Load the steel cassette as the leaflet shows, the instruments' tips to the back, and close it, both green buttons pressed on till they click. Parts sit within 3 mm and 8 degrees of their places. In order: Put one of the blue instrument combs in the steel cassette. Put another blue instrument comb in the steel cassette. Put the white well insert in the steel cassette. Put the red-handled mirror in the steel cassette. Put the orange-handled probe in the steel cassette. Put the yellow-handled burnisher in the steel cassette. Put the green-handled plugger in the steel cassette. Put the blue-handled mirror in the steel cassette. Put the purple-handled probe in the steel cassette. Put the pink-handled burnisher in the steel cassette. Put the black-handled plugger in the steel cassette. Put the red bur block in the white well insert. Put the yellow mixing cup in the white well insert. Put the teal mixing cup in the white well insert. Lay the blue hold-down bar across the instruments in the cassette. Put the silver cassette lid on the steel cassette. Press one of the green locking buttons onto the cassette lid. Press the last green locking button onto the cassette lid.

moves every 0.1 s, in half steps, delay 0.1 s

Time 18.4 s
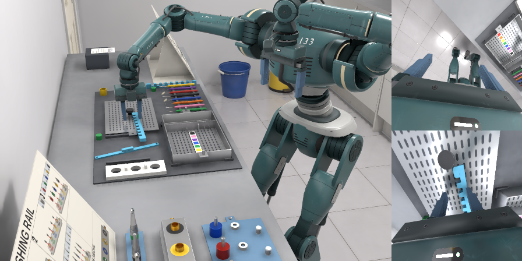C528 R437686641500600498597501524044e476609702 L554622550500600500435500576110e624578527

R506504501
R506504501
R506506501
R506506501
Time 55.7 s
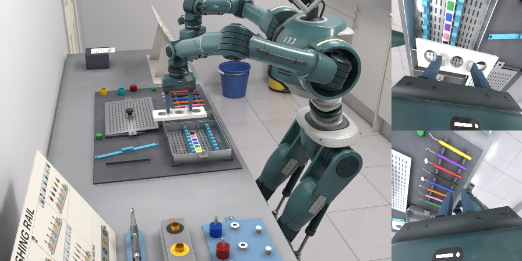C528 R492653710499600500566501575020e546612763 L483672626501600500402501481067e523593568

L528528551
L509536518
L500526500
hold
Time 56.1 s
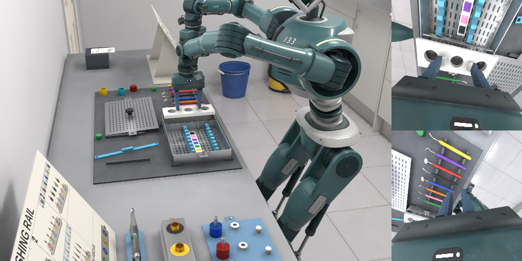C528 R492653710499600500566501575020e546612763 L489677638501600500402501482067e522595576

hold
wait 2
L500502498
L500506498
L500510500
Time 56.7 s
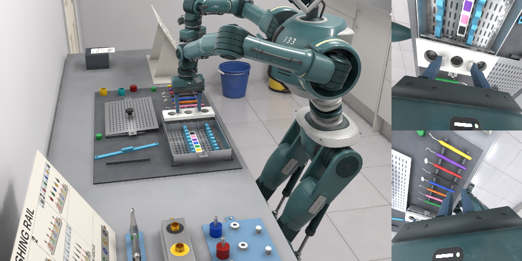C528 R492653710499600500566501575020e546612763 L489678638501600500402501482067e521596576

L500510500
L500508500
L500506500
L500508500
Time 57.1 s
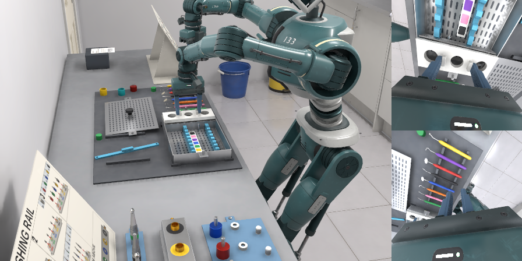C528 R492653710499600500566501575020e546612763 L489680638501600500402501482067e521597576

L500510500
L498510500
L498510500
L500512500
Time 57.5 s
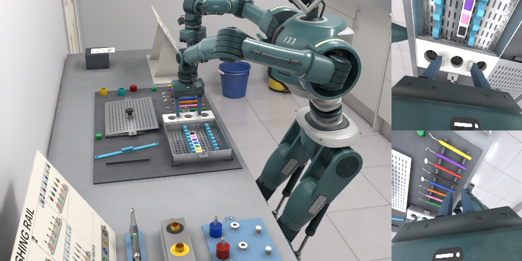C528 R492653710499600500566501575020e546612763 L489682638501600500402501482067e521598577

L502512500
L500510500
L500510500
L500510500
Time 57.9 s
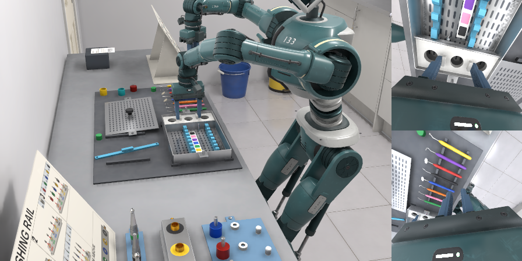C528 R492653710499600500566501575020e546612763 L489685638501600500402501482067e520599577

L500510500
L500512500
L500512500
L500510500
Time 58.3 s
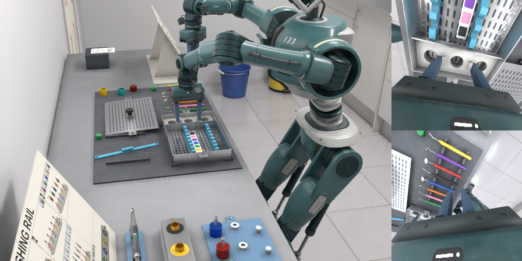C528 R492653710499600500566501575020e546612763 L489687638501600500402501482067e520601577

hold
hold
R496508500500494500500 L500500500500500500510
R492516500500484500500 L500498500500500500508
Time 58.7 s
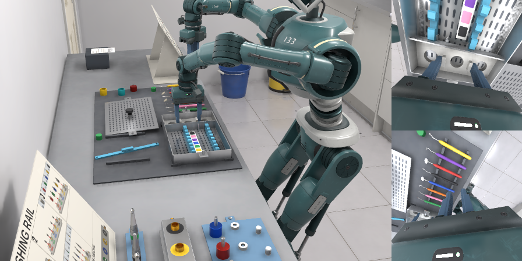C528 R492653710499600500566501575020e546612763 L489689638501600500402501482067e520602577

R488524499500476500500 L500480500e504482502
R484530499500470500500 L502460496
R484532499500464500500 L513448473500502500500
R484534499500464500500 L525448445500504500500
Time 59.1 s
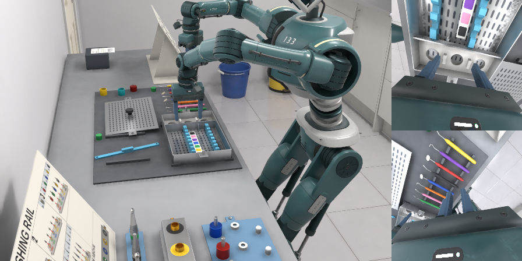C528 R490658710499600500553501585020e544613762 L489684638501600500402501482075e521598577

R482534499500464500500 L534460424500506500500
R482534497500464500500 L540474412500508500500
R482534499500464500500 L543482406500508498500
R482534499500464500500 L543482406500508498500
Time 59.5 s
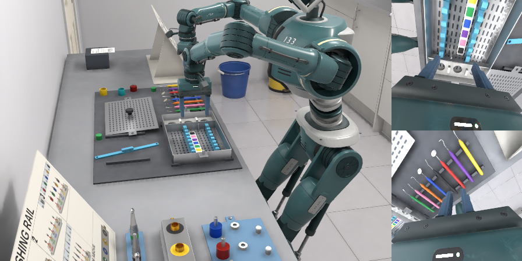C528 R486666709500600499527501596020e542614761 L496676622500600501401500486075e526589561

R482534499500464500500 L545482406498508500500e548474416
R484534499500464500500 L545484406498508500500e554480419
R484534499500466502500 L543484406500508498500e562488417
R484536499500468502500 L543482406500508498500
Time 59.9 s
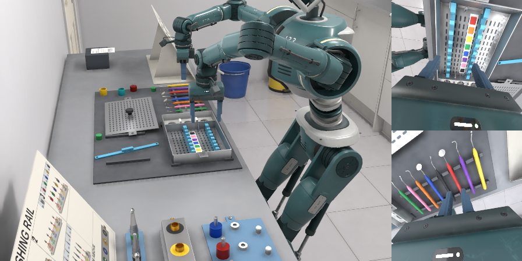C528 R482673709500600499500501600020e539615759 L505672602500600500400500492075e536584541

R488534499500476500500e486500491 L543480406498508500500
R494530502500486500500 L543482406498508500500
R498518500 L543484406500508498500e586534416
R500508500 L543484406500508498500e594550419
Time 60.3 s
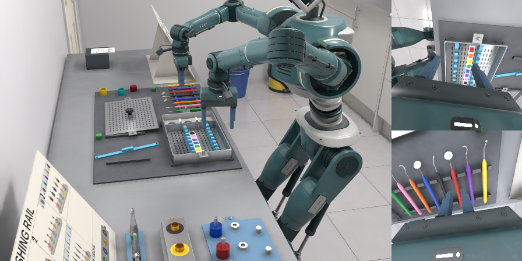C528 R479681709499600499482501598020e536615758 L515668582500600501400500498075e553584523

L543482408498508500500e598560429
L543482406498508500500
L543482404498508498500
L543482404498508498500
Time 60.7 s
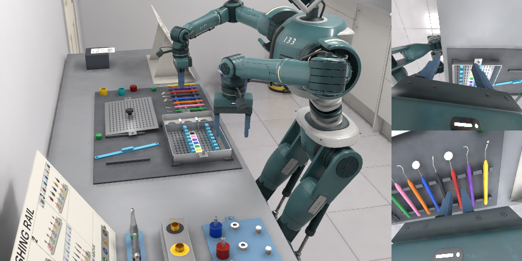C528 R479682709499600499482501598020e536616758 L524664562500600501400500504075e575597507

L543482406498508498500
L543482406498508500500
L543482404498506500500
L543480404498506500500
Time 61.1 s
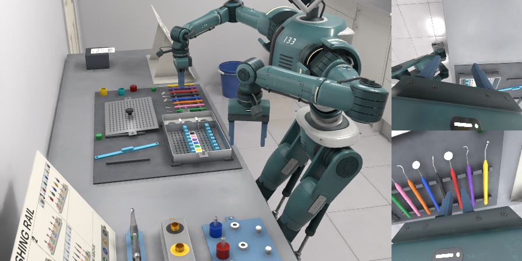C528 R479682709499600499482501598020e536616758 L534660541500600501401500511075e597611501

L541482408498508498500
L538482414498508498500
L529486431
L518490453498502500500
